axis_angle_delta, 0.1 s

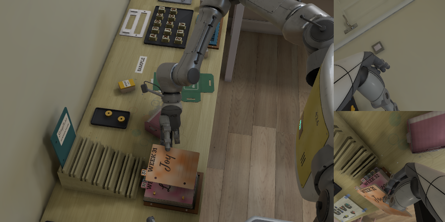R 478 -96 100, -21 95 -21, 5 -21 -98, 0, tips 17 42 133, 26 56 132, 7 57 131, -11 43 72. L 486 331 371, 79 -60 12, -61 -79 -2, 104, tips 9 10 133, 25 -112 135, 6 -113 135, -11 -113 131. Base. Camera 360 665 1176, 10 -64 -76, -98 -17 1

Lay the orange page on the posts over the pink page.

right position: 0.1 0.5 -0.8; rotation: 0.86 0.52 0.00 2.5; thumb: 0.7 3.4 -1.7; index: -0.4 -1.5 -0.8; middle: -0.2 -1.4 -0.9; ring: 0.0 0.0 0.0
left position: 0.0 0.0 0.0; rotation: 0.14 -0.99 -0.01 0.1
base: 0.0 0.0 0.0
